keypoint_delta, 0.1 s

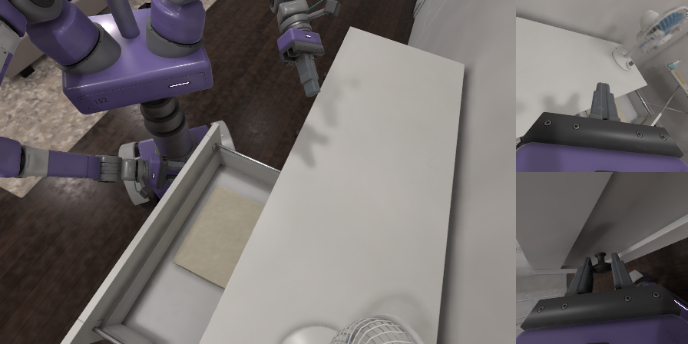R -179 733 359, 88 44 18, -27 78 -56, 34. L 146 405 415, 29 41 -87, -80 -40 -45, 0. Camera 1405, 6 89 45, 100 -6 0

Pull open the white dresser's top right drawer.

R454500519492525484511472523 L499500500496497498503501502
